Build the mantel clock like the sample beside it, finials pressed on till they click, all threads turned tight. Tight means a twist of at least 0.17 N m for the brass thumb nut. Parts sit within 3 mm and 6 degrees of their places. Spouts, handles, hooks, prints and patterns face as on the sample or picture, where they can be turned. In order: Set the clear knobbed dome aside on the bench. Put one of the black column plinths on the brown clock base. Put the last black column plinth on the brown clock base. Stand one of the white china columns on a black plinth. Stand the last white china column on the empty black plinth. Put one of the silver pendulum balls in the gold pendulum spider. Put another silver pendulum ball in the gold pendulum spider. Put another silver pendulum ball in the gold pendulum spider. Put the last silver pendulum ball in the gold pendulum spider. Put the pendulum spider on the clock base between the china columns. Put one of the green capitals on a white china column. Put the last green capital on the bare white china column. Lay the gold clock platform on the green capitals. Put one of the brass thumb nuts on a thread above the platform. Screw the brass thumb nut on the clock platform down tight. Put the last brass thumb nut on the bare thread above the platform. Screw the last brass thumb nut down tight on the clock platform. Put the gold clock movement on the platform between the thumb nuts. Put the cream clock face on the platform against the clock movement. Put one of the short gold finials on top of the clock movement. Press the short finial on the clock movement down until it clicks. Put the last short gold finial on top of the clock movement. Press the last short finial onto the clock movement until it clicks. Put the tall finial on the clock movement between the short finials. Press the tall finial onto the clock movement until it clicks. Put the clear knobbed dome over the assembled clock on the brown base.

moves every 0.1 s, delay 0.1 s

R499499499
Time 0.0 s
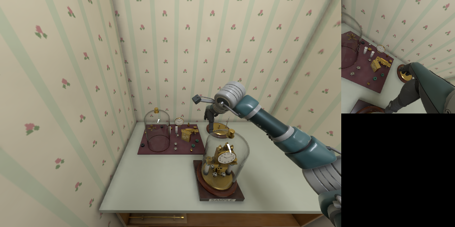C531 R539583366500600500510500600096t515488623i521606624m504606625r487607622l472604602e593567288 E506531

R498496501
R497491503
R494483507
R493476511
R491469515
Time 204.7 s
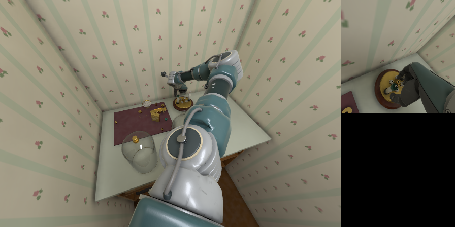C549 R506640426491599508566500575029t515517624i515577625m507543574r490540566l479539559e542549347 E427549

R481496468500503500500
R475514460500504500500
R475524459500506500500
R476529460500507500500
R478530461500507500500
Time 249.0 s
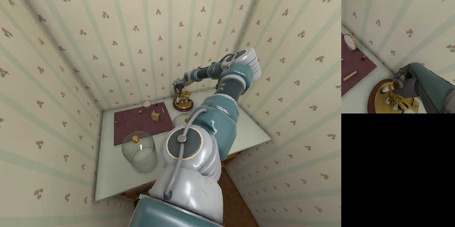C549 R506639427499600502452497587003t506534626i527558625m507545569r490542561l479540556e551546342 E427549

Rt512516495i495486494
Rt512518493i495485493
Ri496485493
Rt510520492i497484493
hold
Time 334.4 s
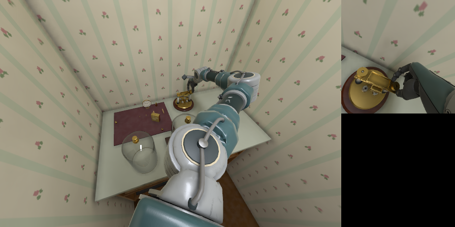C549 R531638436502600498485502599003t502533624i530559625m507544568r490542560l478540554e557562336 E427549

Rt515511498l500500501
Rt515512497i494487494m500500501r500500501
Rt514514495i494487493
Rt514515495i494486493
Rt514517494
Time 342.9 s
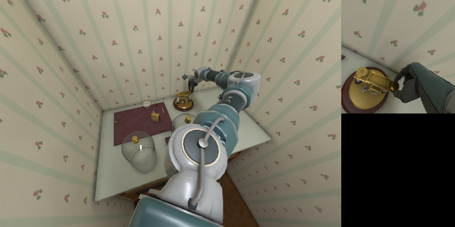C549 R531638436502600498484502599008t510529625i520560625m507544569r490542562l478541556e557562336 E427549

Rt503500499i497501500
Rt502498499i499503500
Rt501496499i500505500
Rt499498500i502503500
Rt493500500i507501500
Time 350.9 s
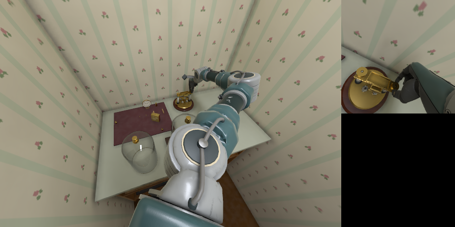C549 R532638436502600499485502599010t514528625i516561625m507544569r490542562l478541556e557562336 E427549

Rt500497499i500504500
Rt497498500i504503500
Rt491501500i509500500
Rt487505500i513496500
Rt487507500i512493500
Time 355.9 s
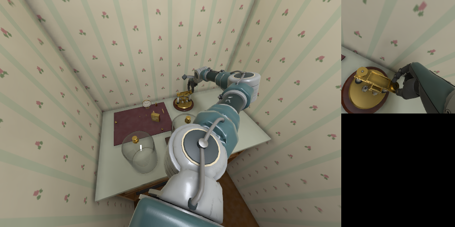C549 R531638436502600498485502599001t503534625i527556625m507544569r490542562l478541556e557562336 E427549

Rt514513496i494487494
Rt514515495i494487493
Rt514516494i494486493
Rt513517494i495485493
Rt512519494
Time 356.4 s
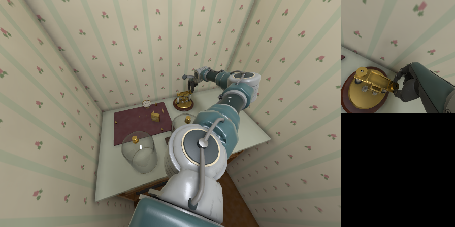C549 R532638436502600498484502599007t508530625i523559625m507544569r490542562l478541556e557562336 E427549

Ri498484494
Rt505519494
Rt504511497i499492497
Rt503499499i499502499
Rt503496500i499505500
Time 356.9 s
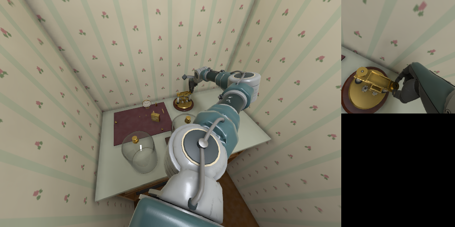C549 R531638436502600499484502599010t513528625i517561625m507544569r490542562l478541556e557562336 E427549

hold
Rt501498500
hold
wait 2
Rt499501500i499502500m499499504r500499503l500500501
Rr500498504l500500502
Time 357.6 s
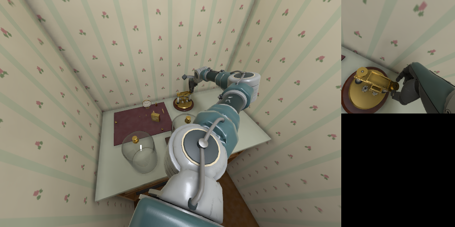C549 R531638436502600498485502599016t515525624i516566625m507544570r490542562l478541556e557562336 E427549

hold
R498501497501500501500m500500502l500500502
R498503495r500500501l501499502
R499503495501500501500
hold
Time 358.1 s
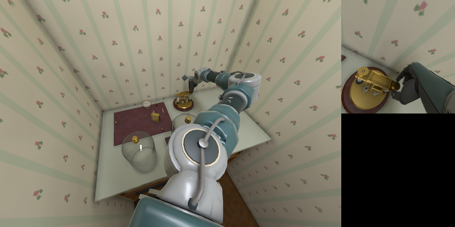C549 R531639435501600499485501599015t515525624i515568625m506543574r490540566l478540559e558562336 E427549

hold
hold
Rt500505500i500497500
Ri500496500
Rt500505500
Rt500505500i500496500
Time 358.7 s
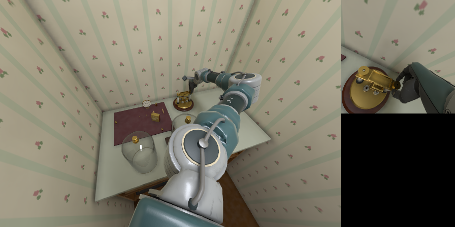C549 R531639435500600500484500599010t515529625i515566625m506543574r490540566l479540559e558562335 E427549

Rt500502499i500498499
Rt501508498i501492498m500500498r500500498l500500499
Rt501514495i502486496m500500497r500500497l500500497
Rt502516495i503484495m500500497
Rt502517495i503484495m500500497r500500497
Rm500500497r500500497l501501498
Rm500500497l501501498
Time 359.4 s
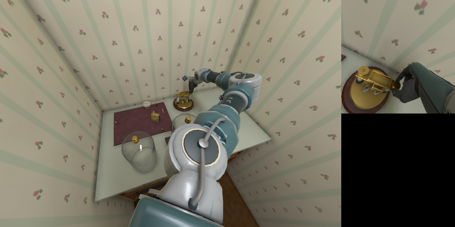C549 R531639435500600500485500599008t515531624i516564625m506544571r490540563l479540556e558562335 E427549

Rm500500497r500500497l501501498
Rm500500497l500500498
Rm500500497r500500497l500500498
hold
Rm500500497r500501498l500501498
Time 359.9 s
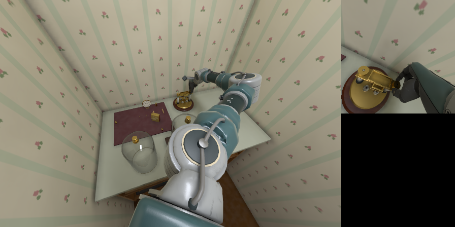C549 R531639435500600500485500599007t515531624i516564625m507544566r490540559l479541553e558562335 E427549

hold
hold
Rm500501499r499501499
hold
hold
Rr500502499
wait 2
Rt501512496i501488496m500500501r500499501l500500501
Rt500498500i500502500m500500502r500499502
Rt499495500i501505500m500500503r500499503l500499502
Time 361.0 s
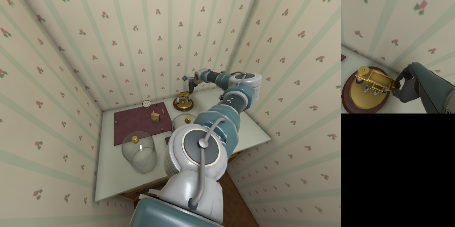C549 R531639435500600500485500599008t515531624i515564625m507545563r490542557l478542552e558562335 E427549

Rt495497500i506503500l501499502
Rt489501500i511499500m500500502r500499502l501499502
Rt486506500i513495500m500500502r500499502
Rt490508500i510493500l500500501
Rt498510500i502491499m500500502l500500501
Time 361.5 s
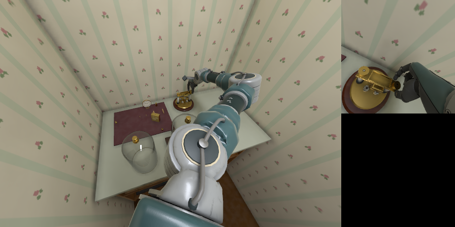C549 R531639435500600500484500599009t502531625i528565625m507545567r490541560l479540554e558562335 E427549

Rt508513499i495486497r500500501l500500501
Rt513516497i491482494
Rt516512498i493486495r500500501
Rl501500501
Rt515511497i494488495m500500501
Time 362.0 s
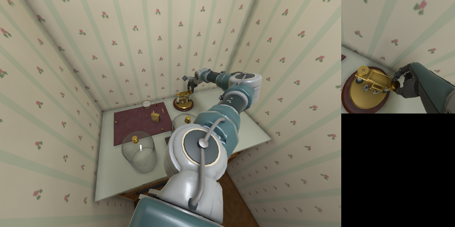C549 R531639435500600500485500599000t504537625i527559625m507545568r490541561l478540555e558562335 E427549

Rt515513496i494487494
Rt515514495i494487494
Rt515516494i494485494
Rr500500501
Rt513519493i496484494
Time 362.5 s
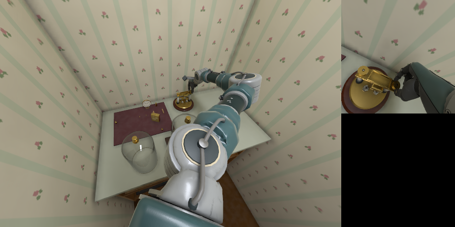C549 R531639435500600500484500599006t508532625i521562625m507545569r490541562l479540556e558562335 E427549

Rt512520493
Rt506500500i497501500
Rt504497500i498504500
Rt502496499i498505499
Rt498497499i503503499
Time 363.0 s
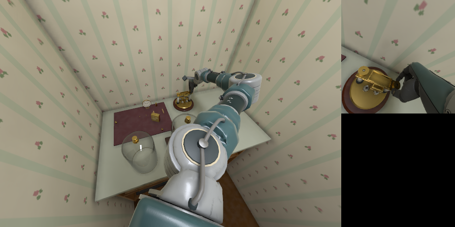C549 R531639435500600500484500599012t516529625i515567625m507545569r490541563l479540556e558562335 E427549

Rt491500500i509500500
R499499498t486505500i514496500
Rt485508500i513493500
Rt493509500i507492500
Rt504512499i498488498
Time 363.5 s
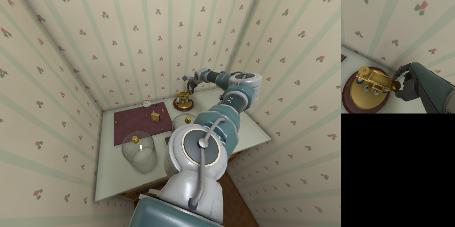C549 R531639435500600500484500599007t501532625i530564625m507545569r490541563l479540556e558562335 E427549

Rt512516497i492483495
Rt514517496i491481493
Rt515511498i494487495
Rt515511498i494488495
Rt515512497i493487495
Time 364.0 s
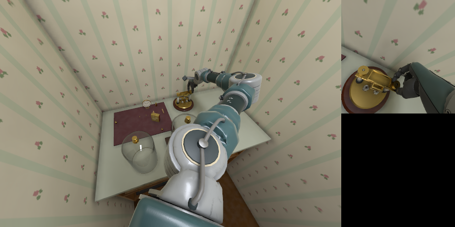C549 R531639435500600500485500599000t503537624i528559625m507545569r490541563l479540556e558562335 E427549

Rt516513496i493487494
Rt516515495i494486494
Rt516516494i495485494
Rt515518493i495484493
hold
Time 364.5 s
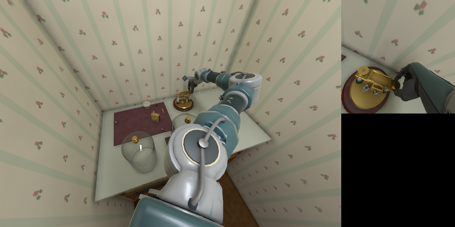C549 R531639435500600500484500599006t508532625i521563625m507545569r490541563l479540556e558562335 E427549

Ri499482494
Rt504499499i498502500
Rt503496500i499505500
Rt500496500i500504500
Rt493498500i506502500
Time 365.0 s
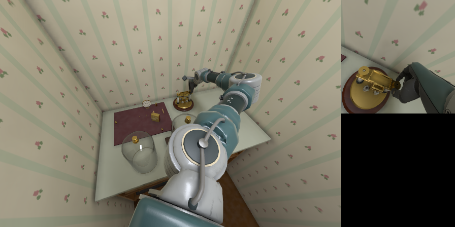C549 R531639435500600500484500599012t516529624i515567625m507545569r490541563l479540556e558562335 E427549

Rt487502500i512497500
Rt485506500i514494500
Rt490508500i510492500
Rt500511499i502490498
Rt509515498i494485496
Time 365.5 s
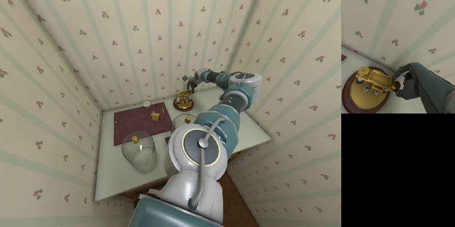C549 R531639435500600500485500599006t500533625i531563626m507545569r490541563l479540556e558562335 E427549

Rt514517497i491481494
Rt515512498i492486495
Rt515511498
Rt516512497
Rt516513496i495487494
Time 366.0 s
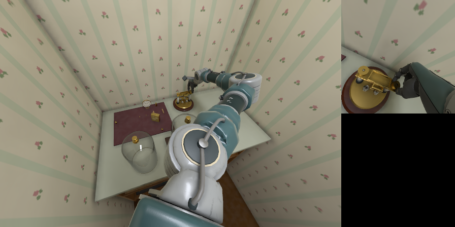C549 R531639435500600500484500599002t504535625i526560625m507545569r490541563l479540556e558562335 E427549

Rt515515495i494486494
Rt515516494i494485493
Rt515517493i495484493
Rt514519493
Ri499482494
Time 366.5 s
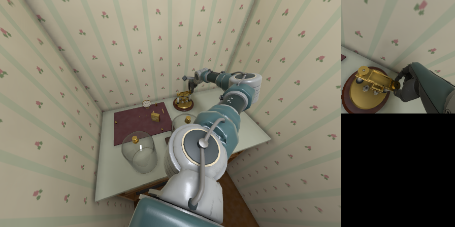C549 R531639435500600500484500599008t511531625i518564625m507545569r490541563l479540556e558562335 E427549

Rt505500500i498501500
Rt503497500i498504500
Rt502496500i499504500
Rt496497499i503502499
Rt490500500i510499500
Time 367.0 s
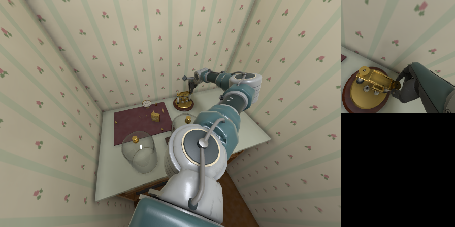C549 R531639435500600500484500599013t516528625i515568625m507545569r490541563l479540556e558562335 E427549

Rt485505500i514495500
Rt487508500i513493500
Rt495510499i505491499
Rt506513498i497487497
Rt513516497i491482494
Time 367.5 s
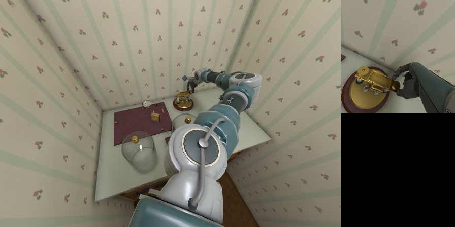C549 R531639435500600500485500599003t501535624i531562625m507545569r490541563l479540556e558562335 E427549

R498500497500500500500t516512498i492485495
hold
Ri494487495
R497499498t514513496i493487494
Rt515514495
